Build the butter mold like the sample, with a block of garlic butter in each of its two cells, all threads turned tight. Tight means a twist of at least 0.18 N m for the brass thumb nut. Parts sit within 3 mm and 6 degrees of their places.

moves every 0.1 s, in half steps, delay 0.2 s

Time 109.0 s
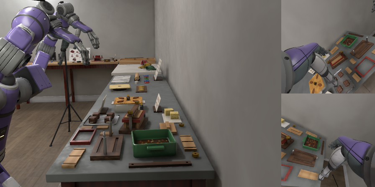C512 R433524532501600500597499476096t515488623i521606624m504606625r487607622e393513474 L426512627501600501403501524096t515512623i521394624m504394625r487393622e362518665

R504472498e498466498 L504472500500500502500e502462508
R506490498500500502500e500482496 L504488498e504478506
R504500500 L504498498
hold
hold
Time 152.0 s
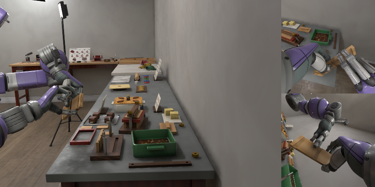C512 R439557497581534547501419558051t515512625i524577625m506577625r489543556e362568397 L432562511498581441416467457007t515465624i524442625m507443625r490458557e395547595

Ri500509500r500499505
Rt500496500r501499505
Rr501499505
R486496493t500501500r501499505
R463486480r500499504
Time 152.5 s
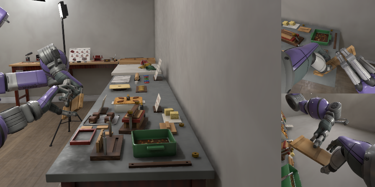C512 R439557497581534547501419558066t515505625i524587625m506586625r489542561e362568397 L432562511498581441416467457007t515465624i524442625m507443625r490458556e395547595

R453480474
R465484479e465474479
R482492489
hold
hold
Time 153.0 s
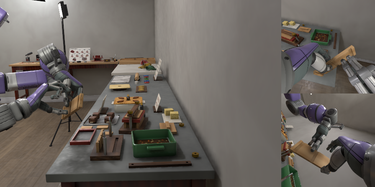C512 R431554493581534547501419558066t515506625i524587625m506587625r490541566e355564392 L432562511498581441416467457007t515465624i524442625m507443625r490458556e395547595

R500500500
hold
R498502490498502508500 L513500515504504500500
R497504472495506520500 L538498538512512500500
R498506456491510528500 L560498559516518499500
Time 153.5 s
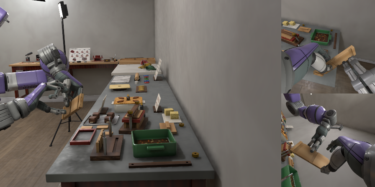C512 R431554493581535547501419558066t515506625i524587625m506587625r490541566e354563392 L432562511498581441416467458007t515465624i524442625m507443625r490458556e395547595

R496510450491512534500 L569498567518520499500
R496510446491514536500 L571498571520520499500
R496510446490514538500 L571496571520520499500
R498510446491514536500 L569498569520520499500e498480502
R498510446491514536500 L571500567520522499500
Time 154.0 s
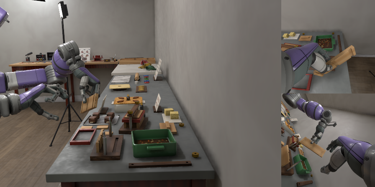C512 R430557481573558536528427563066t515506625i524587625m506587625r490541566e346550387 L448562528489589455410472467007t515465624i524442625m507443625r490458556e393545598

R498512440488516542500 L575506571524524499500
R497514434488516548500 L577518573526526499500
R495516430488516550500 L566544561528528499500
R495518430486516549500 L546574542528530499500
R497518430486516551500e514482507 L525606519528530499500
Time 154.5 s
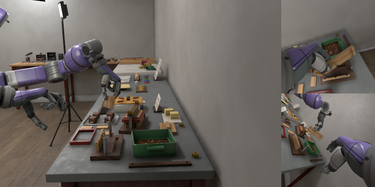C512 R429561464551584520559449563066t515506625i524587625m506587625r490541566e339545386 L466564547481596477405477481007t515465624i524442625m507443625r490458556e395541595

R499516430486518549500e522480507 L510622504528528499500
R499514432488518548500e524478509 L502622496524524499500
R499516438488516544500 L498606496518520499500
R500510456491510530500 L500562498510512498500
R499508474493506518500 L498534500t501487496i499507497m499506498r500499500
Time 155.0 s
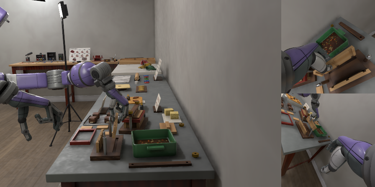C512 R427566447516599506581484557066t515506625i524587625m506587625r490541566e343541387 L471590552478598503402478499007t515465624i524442625m507443625r490458556e396550592

R499504486496504510500 L500512500
R500502492 L500506500
hold
hold
hold
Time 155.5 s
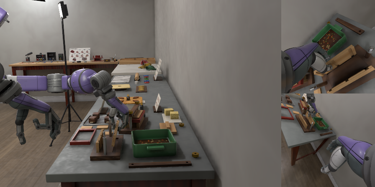C512 R426567440500600500585500552066t515506625i524587625m506587625r490541566e346539388 L471599552479597509402479503007t515465624i524442625m506443626r490457556e396555592

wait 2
L498508498502500500500
L498516498506500500500
L498520498506500500500e502500496
L498518498504500500500
L500514498502500500500
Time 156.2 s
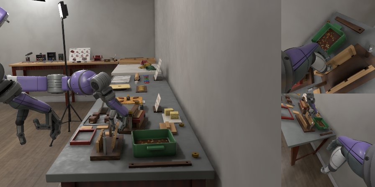C512 R426568440500600500585500552066t515506625i524587625m506587625r490541566e346539388 L470601551479597511402479502007t515465624i524442625m506443626r490457556e396555592

L502512500
L506508500
L508504498
L506500498500500496500
L500502500500500490500
